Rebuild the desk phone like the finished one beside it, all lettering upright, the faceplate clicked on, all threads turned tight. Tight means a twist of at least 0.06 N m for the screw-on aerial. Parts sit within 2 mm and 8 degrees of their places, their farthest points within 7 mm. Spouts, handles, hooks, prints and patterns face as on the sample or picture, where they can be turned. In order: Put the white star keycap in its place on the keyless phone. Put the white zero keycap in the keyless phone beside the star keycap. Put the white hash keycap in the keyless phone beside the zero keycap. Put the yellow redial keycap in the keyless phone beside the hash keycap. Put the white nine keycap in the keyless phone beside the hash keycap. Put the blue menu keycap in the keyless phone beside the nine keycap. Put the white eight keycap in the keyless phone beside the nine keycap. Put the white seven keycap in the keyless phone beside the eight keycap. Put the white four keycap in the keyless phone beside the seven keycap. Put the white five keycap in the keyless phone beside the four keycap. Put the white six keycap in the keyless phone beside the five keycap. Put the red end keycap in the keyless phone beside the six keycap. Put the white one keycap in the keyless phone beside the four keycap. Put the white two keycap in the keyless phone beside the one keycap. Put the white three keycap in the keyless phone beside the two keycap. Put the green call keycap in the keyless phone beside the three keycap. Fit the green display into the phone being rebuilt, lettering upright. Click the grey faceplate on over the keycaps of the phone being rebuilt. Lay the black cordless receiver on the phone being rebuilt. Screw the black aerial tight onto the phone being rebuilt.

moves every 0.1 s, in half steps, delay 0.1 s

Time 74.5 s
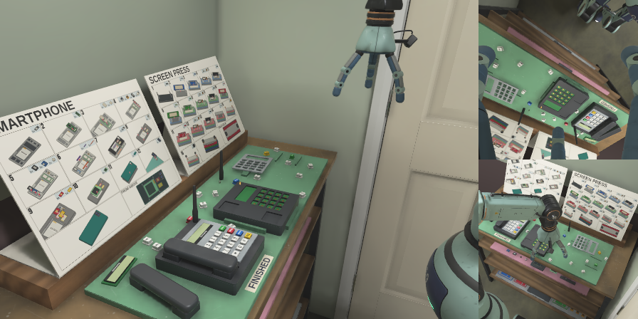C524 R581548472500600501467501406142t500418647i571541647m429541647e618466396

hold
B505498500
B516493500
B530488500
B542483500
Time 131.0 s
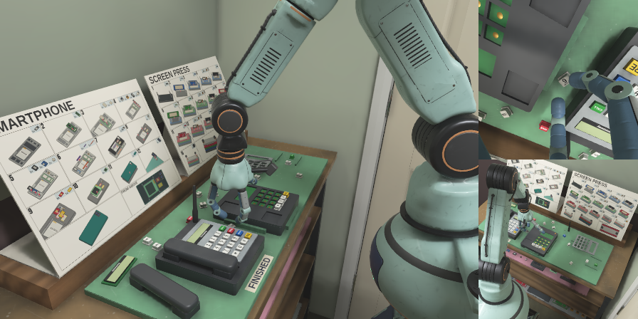C524 R499614435504599510455511411092t500383623i520511647m480511647e549484424

Rt500501501
hold
Rt500501500
R500502500t500498498
R500508500t500499499
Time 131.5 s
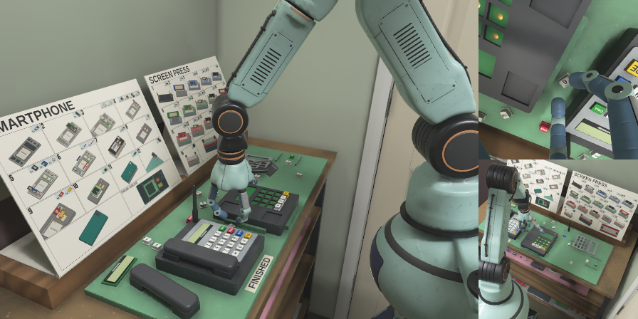C524 R499614435504599510455511411091t500385624i520511647m480511647e549484424

R500516500t500499500
R500520500t500499499
R500522500
R500520500
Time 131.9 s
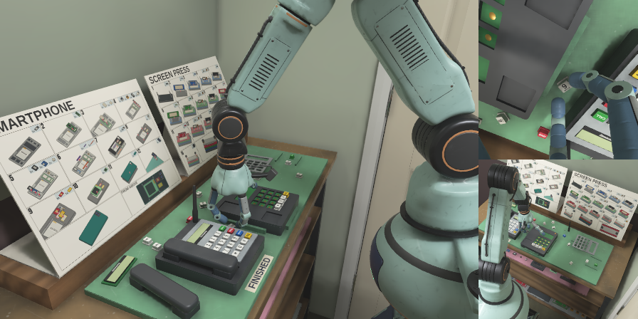C524 R499618435504599510455511411092t500383622i520511647m480511647e547486425

R500518500
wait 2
Rt500499499
hold
Ri499499500m502499501
Rt500500501i498499500m502499500
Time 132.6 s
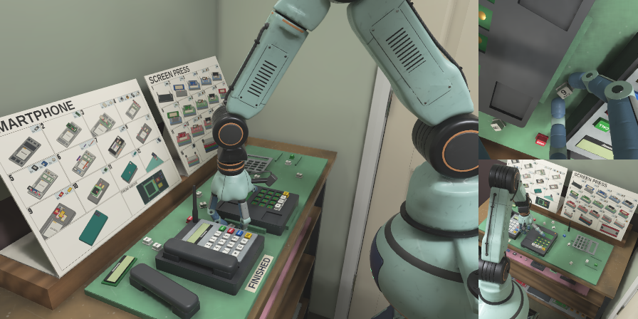C524 R499621435504599510455511411093t500381620i519511647m481511647e545488425

hold
R500502500t500499500
Rt500498498i498499500m501500500
Rt500500499
Rt500500499
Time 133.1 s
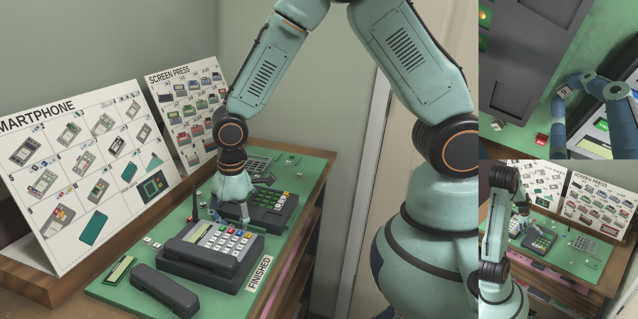C524 R499621435504599510455511411089t500384624i518510647m482510647e545488425

Rt500500499i498500500
Rt500499499i498499500m501500500
Rt500499499
hold
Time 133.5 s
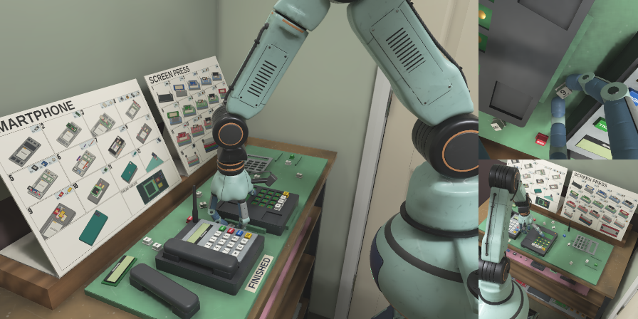C524 R499621435504599510455511411085t500388627i516509647m482510647e545488425

Ri498499500
hold
Rt500499500
R500500500i498499499
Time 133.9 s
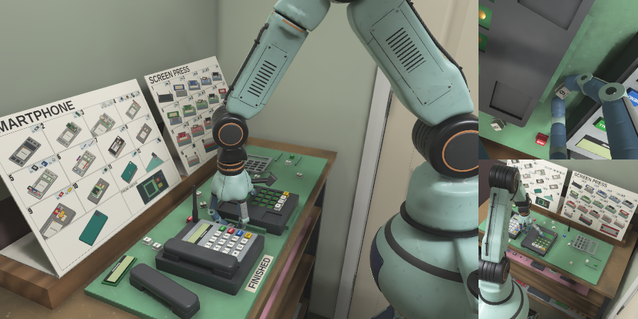C524 R499621435504599510455511411083t500389628i514508647m482510647e545488425

R500492500t500498498i498499499
R500480500t500496496
R500464500
R500454500i499500500
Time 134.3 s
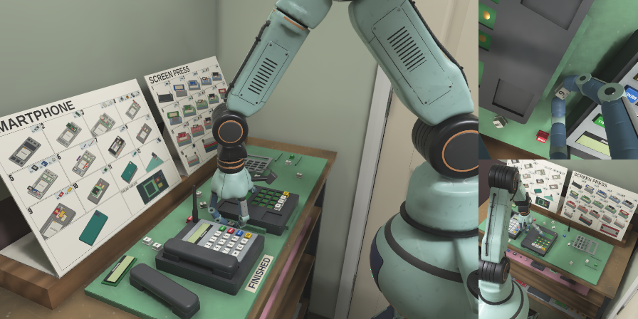C524 R499619435504599510455511411084t500386626i513507646m482511647e546486425

R500456500t500497497
R500466500
R500482500
Ri499501500
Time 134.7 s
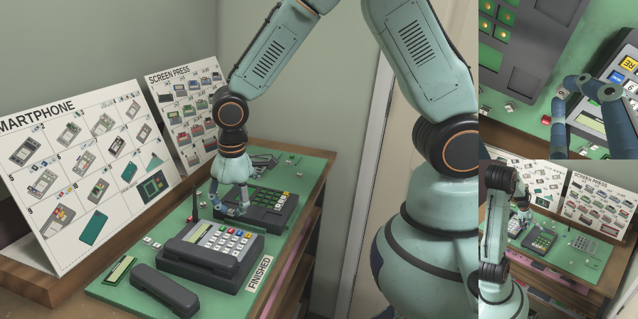C524 R499610435504599510455511411087t500382621i513507647m482511647e552482424

Ri500501500
hold
Rt500520518i500499500
R501500503t500549526i500499500
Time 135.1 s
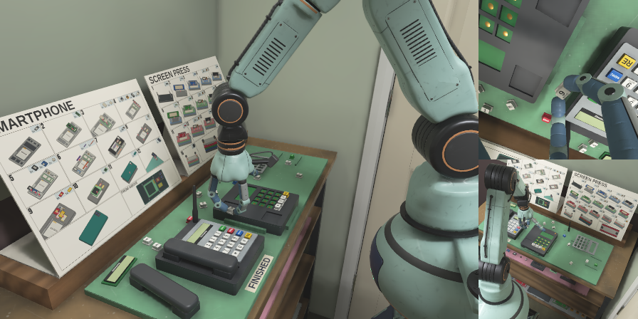C524 R499609435504599510455511411088t500381621i514508647m482511647e553482424

R503500507t500545522
R507500512i499500500
R510500517t500520501
R511500522t500521500
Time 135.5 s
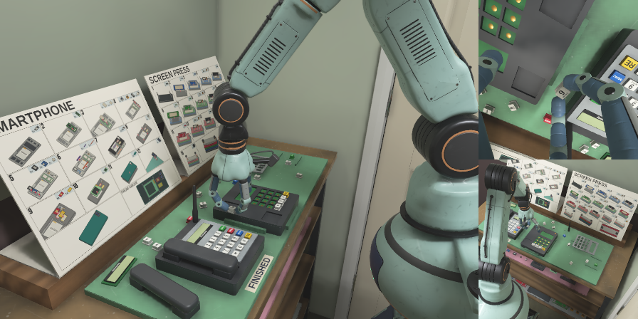C524 R500609436504599510455511411056t500428647i514507647m482511647e553482424

R511502522t500519500
R513502523t500515500
R515502525t500512500
R513506523t500512500
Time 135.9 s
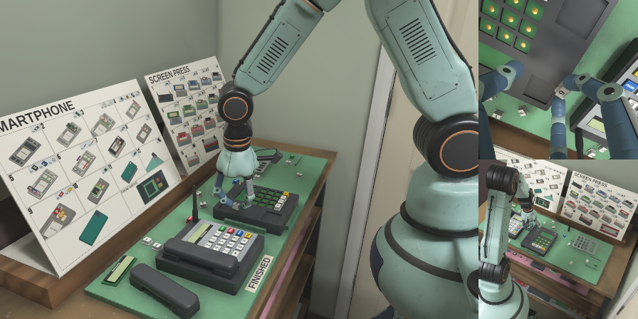C524 R502609441504599510455511411041t500451647i514507647m482511647e554481426

R510512521t500512500
R507516512t500513500
R502518504t500513500
R500516500t500513500
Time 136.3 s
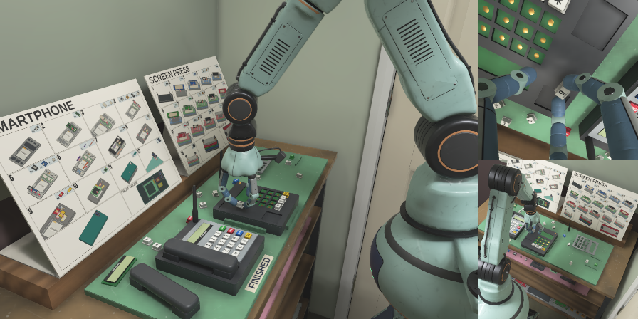C524 R505612446504599510455511411031t500466647i514507647m482511647e554481428

R500510500t500513500
Rt500501499i497499499m503498499
Rt500500498i493497497m506496497
hold
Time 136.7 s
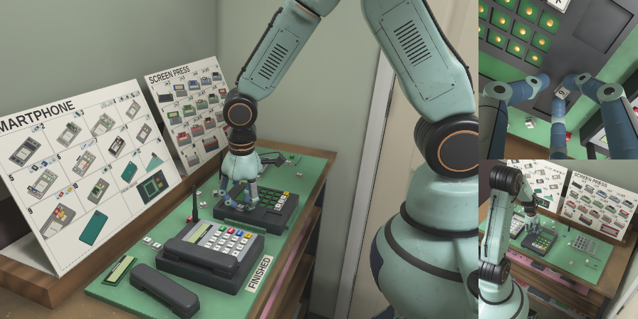C524 R505614446504599510455511411021t500480647i513507647m482510647e553482429

Rt500503499i492496497m508496498
hold
Rm508497498
hold
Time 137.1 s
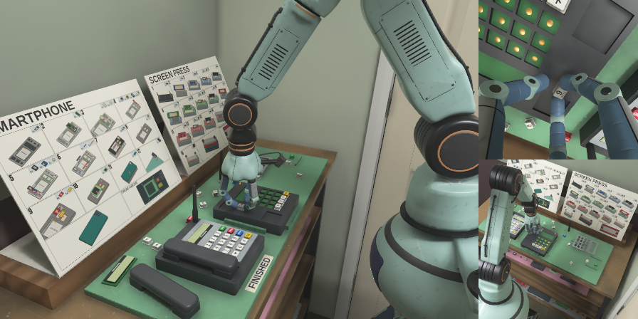C524 R505614446504599510455511411017t500480645i511503646m484508647e553483429

Ri495501498m506498497
Rt500499501i500504500m502500499
Rt500498501i506507500m498502499
Rt500498501i507508500m497503500
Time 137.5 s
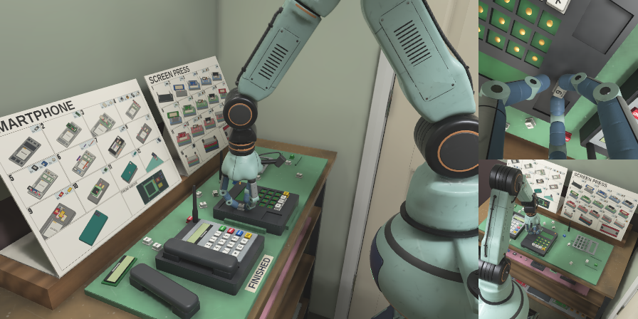C524 R505614446504599510455511411018t500480645i512503646m484508646e553483429

Ri506507500m497503500
hold
Ri502502501m498502501
hold
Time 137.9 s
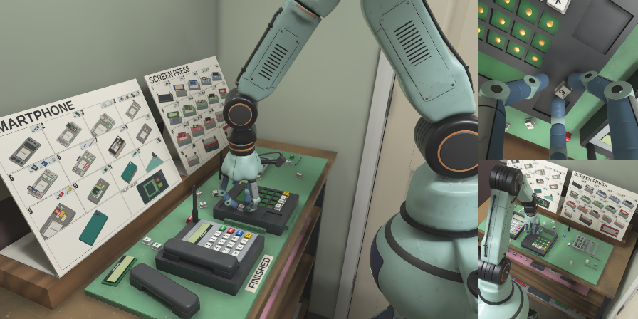C524 R505614446504599510455511411027t500479646i519511646m481511646e553483429

hold
R500484500500502500500m501500500
R500470500499508502500t500504499i496497498m505497498
R499472497497534505500i494496497m506496497
R498480496494562508500t500499500i500499500m500499500
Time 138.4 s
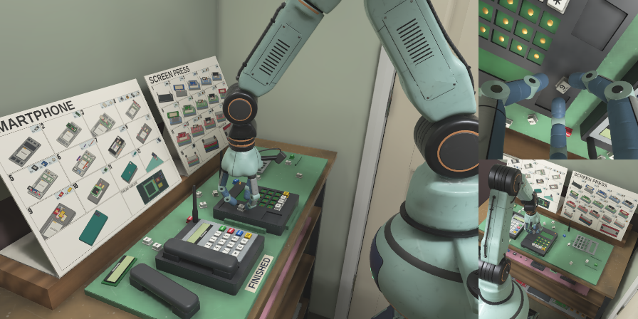C524 R505611446504599510453510412027t500479646i519511646m482511646e555481428

R495488497492576509500t500501500i498499500m502498500
R498496496490574508500t500498501i503502502m497502502
R499512497494548505500t500503499i498499499m502499499
R498526499496524502500t500499501i501501501m499501501
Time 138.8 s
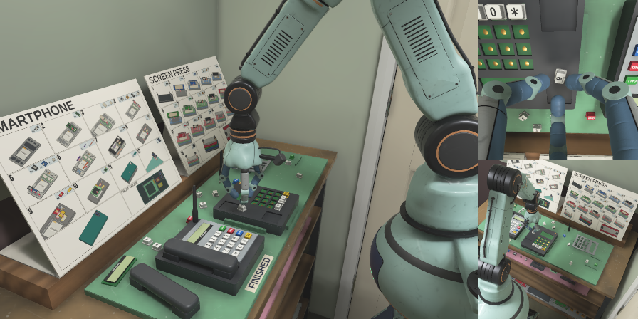C524 R504608444501600502415502447021t500481646i516509646m484509646e558479429

R498530499
R500526500t500499501
R500514500
hold
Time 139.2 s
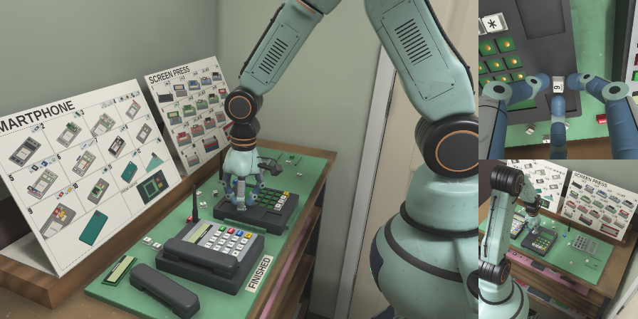C524 R504613444500600500410500457023t500480647i517510647m483510647e554482430

R500500500
hold
Rt500505500i496497500m505497500
hold
Rt500506500i495497500m505497500
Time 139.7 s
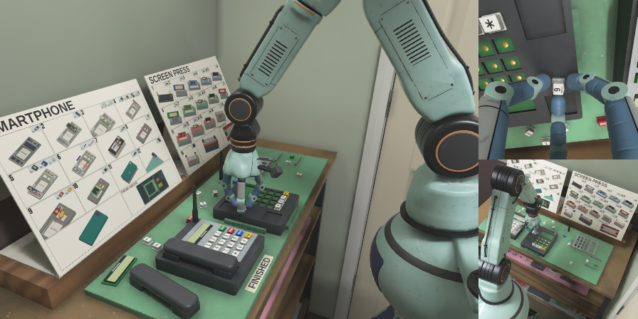C524 R504614444500600501410500456019t500483647i516509647m485509647e554482431

Rt500506500i495497500m505497500
Rt500502499i498499499m502499499
Rt500502498i497498497m504498497
Ri497498497
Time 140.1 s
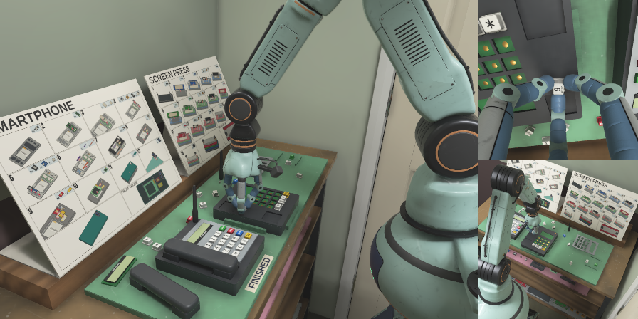C524 R504614444500600501410500456014t500486647i513508647m487507647e554482431

Ri497498498m503498498
hold
hold
R500486500
R503474502500494500500
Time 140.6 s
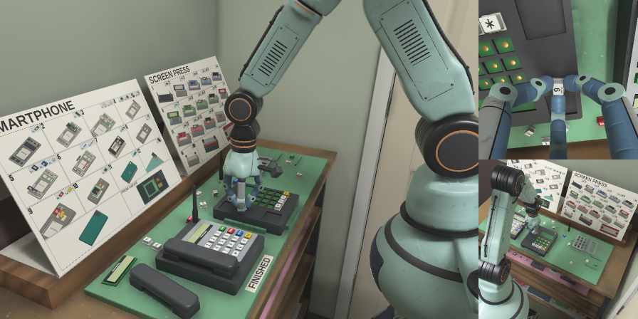C524 R504614444500600501410500456013t500485646i513507646m488507646e554482431

R513476509501468496500
R522484517500442490500
R526492522497430486500
R530496523496426485500
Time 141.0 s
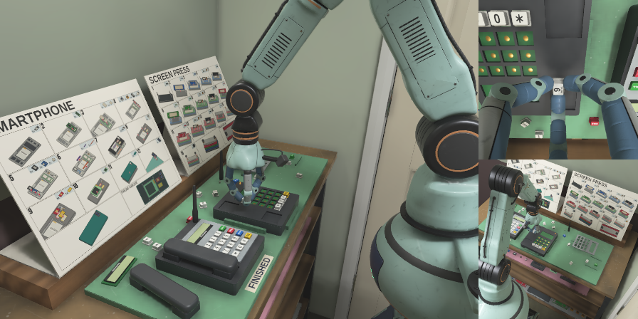C524 R507609446503600501423503437013t500485646i513507646m488507646e557480430

R533498523496424485500
R533498523493424486500
R530496523491424484500
R530496523489426485500
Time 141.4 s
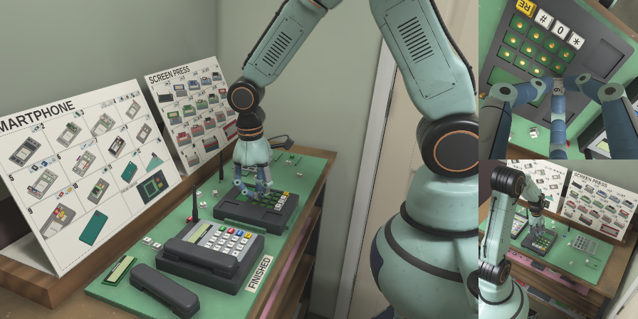C524 R514608451514599502471506405013t500485646i513507646m488507646e557480432

R530498523487424484500
R530498523484426484500
R529500522484428484500
R527504521483432486500
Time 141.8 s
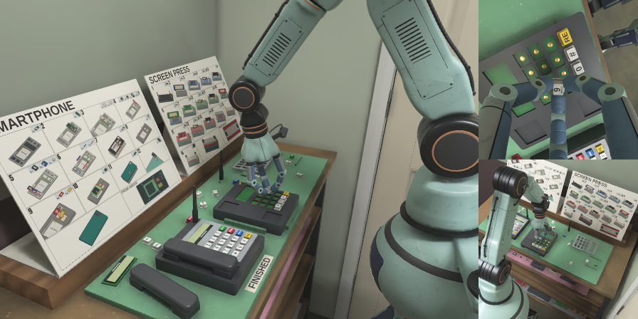C524 R521608457524597503527496404013t500485646i513507646m488507646e557481434

R517514514490456490500
R508524506496480495500
R503518499
R500506500
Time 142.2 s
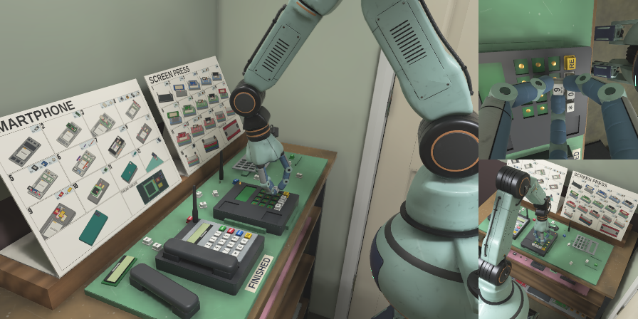C524 R525611460530595505557486419013t500485646i513507646m488507646e555483436

R500500500499500502500
R500500500
hold
R500502500
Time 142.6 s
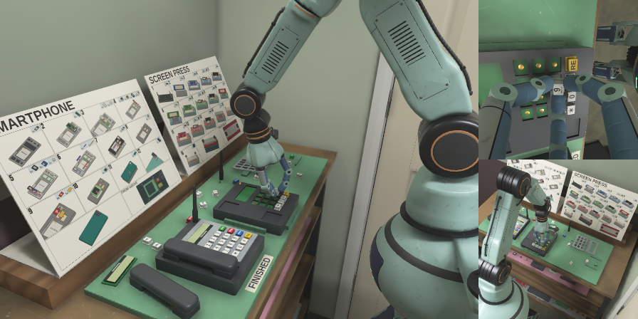C524 R525611460530595504558485420013t500485646i513507646m488507646e554483436

R500506500506502499500
R503510499510504500500t500503499m502499499
R501510498
R500508500
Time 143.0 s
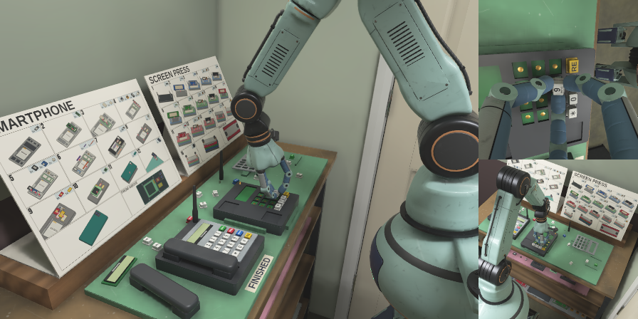C524 R526613460530595508556489418013t500486646i513507646m488507646e554483436

R498506499502500501500
R494502498
hold
R498502499
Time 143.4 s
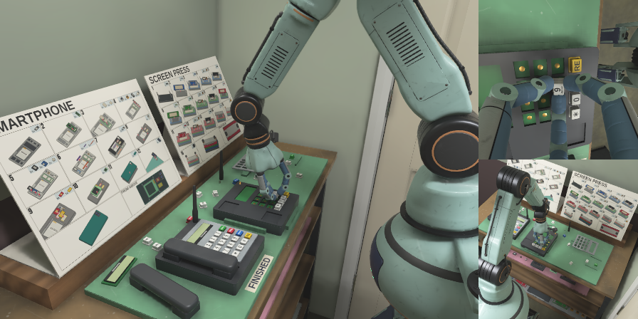C524 R525614460530595509556490418013t500486646i513507646m488508646e553484436

hold
hold
Rt500502499i498499499m500498500
Rt500501500i499500500m500499500
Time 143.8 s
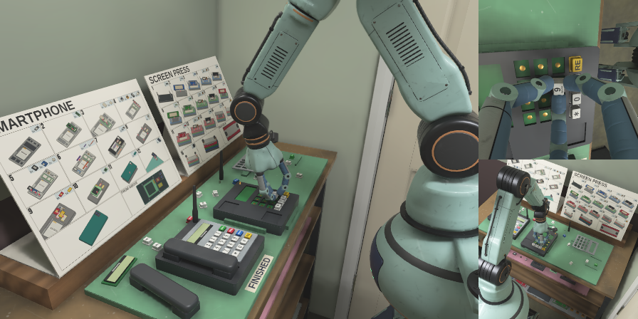C524 R525614460530595509556490418013t500486647i513507646m489507646e553484436

Rt500499500i501501500m499501500
Rt500497500i503502500m497502500
Rt500496500i504502500m496503500
Ri503501500
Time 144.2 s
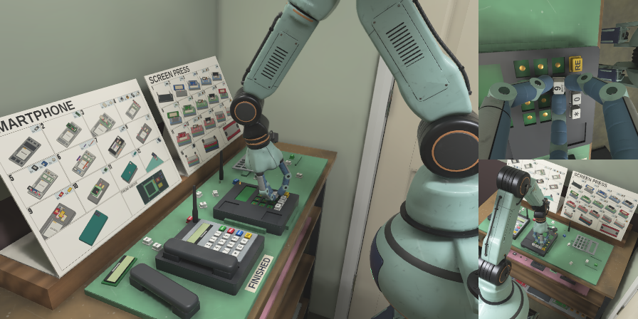C524 R525614459530595509556490418016t500484647i515509646m488508645e553484436

Rt500497500i501500500
hold
hold
Rt500498500
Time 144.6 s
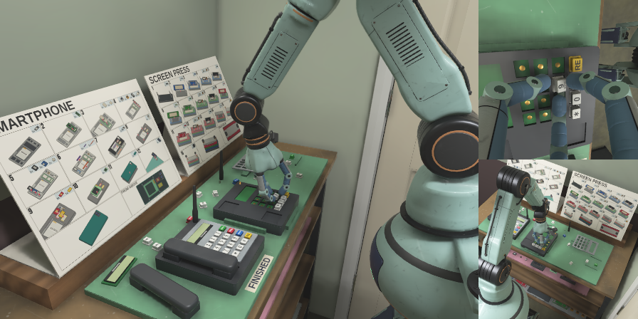C524 R525614459530595509556490418022t500481646i517509646m485510646e552484436

hold
hold
Rt500498501
R499498502
R497484505
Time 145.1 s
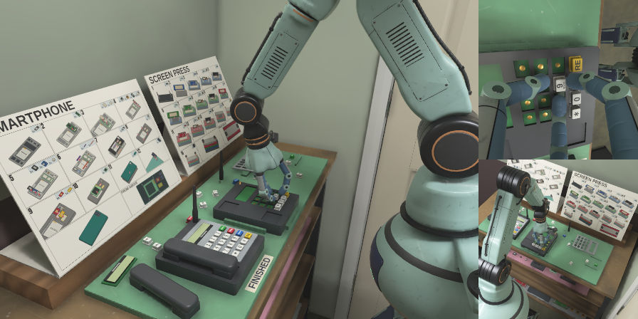C524 R525614459530595509556490418022t500480646i517509646m485510646e553484436

R491472513499504504500t500499500
R470474540499512512500t500501500m499500501
R449482572499518519500m498500501
R439490586499520523500i500501500
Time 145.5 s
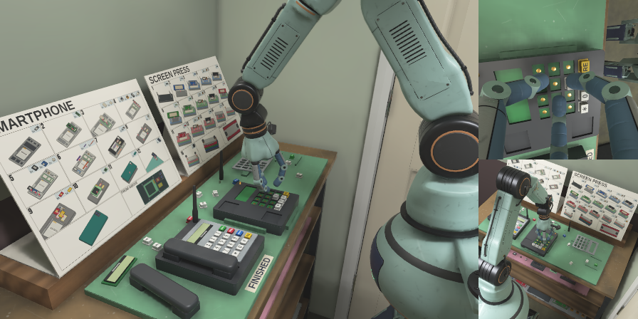C524 R520609466524597507552493415023t500479647i517509646m484510646e555483436

R438496588499522526500
R438504588498522525500
R442508582497520522500
R456512562498514518500
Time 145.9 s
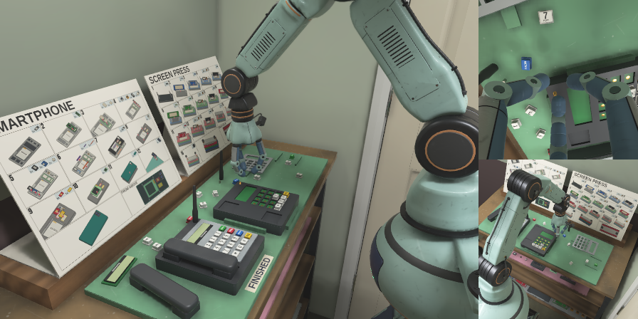C524 R506609485507600502538499408024t500480647i517510647m483510647e553487446

R473512540499510512500
R488506518
R498502503
R500500500501500503500
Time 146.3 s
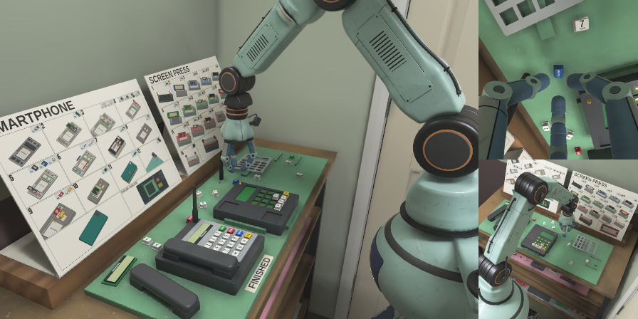C524 R500610492501600500532500405024t500480647i517510647m483510647e551491452

hold
hold
R499514497
R499526497500502500500
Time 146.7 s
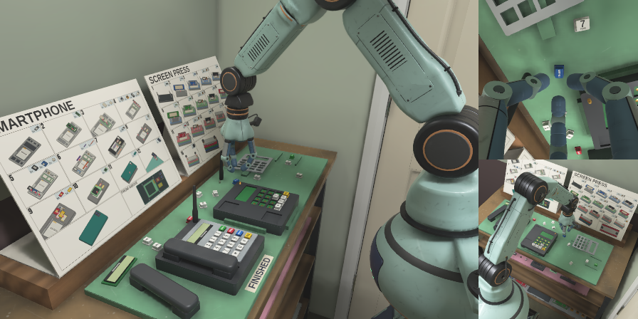C524 R500611492499600501532501405024t500480647i517510647m483510647e552491452

R499536497500504500500
R501540498
R500534500500502500500
R500524500
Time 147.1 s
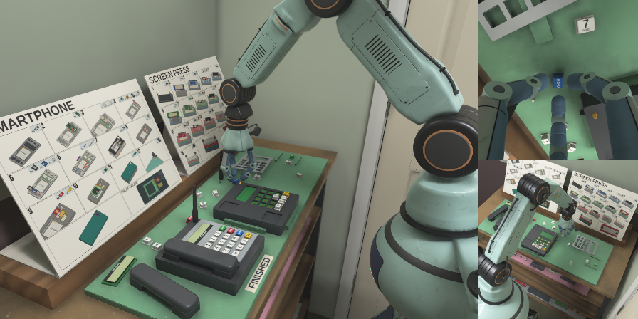C524 R500619492500600500530500405024t500480647i517510647m483510647e549494454

R500512500
hold
hold
Rt500506500i496497500m504497500
hold
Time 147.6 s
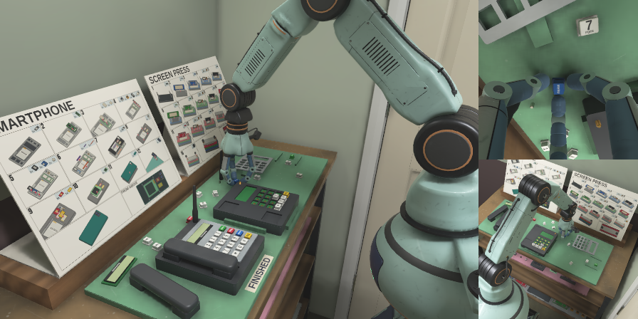C524 R500621492499600500530501405023t500480647i517510647m483510647e547496454

Rt500506500i496497500m504497500
Rt500506500i496497500m505497500
Rt500501500i499500500
Rt500503498i496498498m503498498
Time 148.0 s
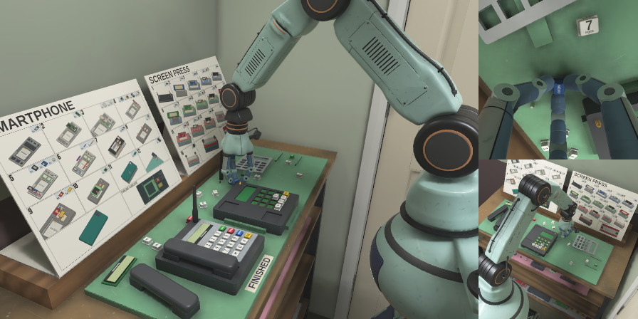C524 R500621492499600500530501405013t500486648i514508647m487507647e547496454

hold
Rm502499498
Ri497498498
hold
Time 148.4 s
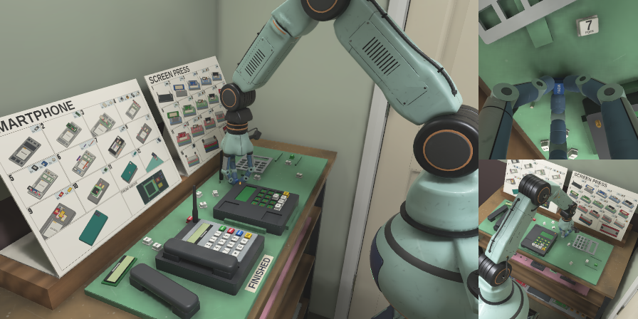C524 R500621492499600500530501405012t500486647i513508647m488507646e547496454

hold
R500484500
R501468498501504498500
R511462491498530496500i498497499
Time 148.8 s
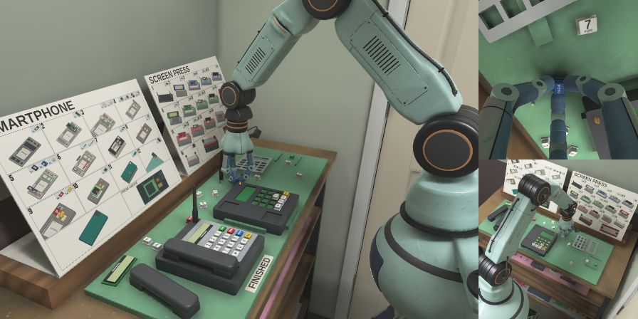C524 R500618492500600501530501404012t500486647i513508646m488507646e548495454

R520464482495558497500
R523472477495572494500
R527480475494578491500
R527484475495580489500
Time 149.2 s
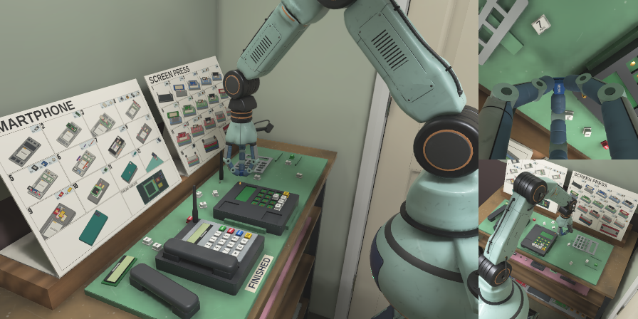C524 R505611488503600497486497401013t500486647i513508647m488507646e552490451

R527484475498582489500
R527488475498582489500
R527488475497582486500
R527490475497582486500
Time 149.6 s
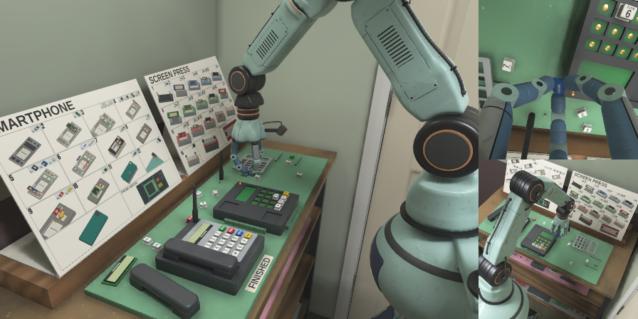C524 R511608482507599492430499428013t500486647i513508647m488507646e555487448

R527494475498582484500
R528494473501582484500
R527496475502580482500
R528498473501580481500
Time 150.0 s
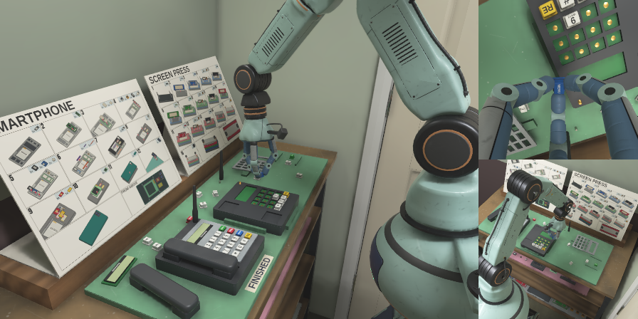C524 R517607476511598486402508483013t500486647i513508647m488507646e558484447

R527500475502582479500
R527502475505580479500
R528502473506580477500
R527504475506578477500i497497498m501500499
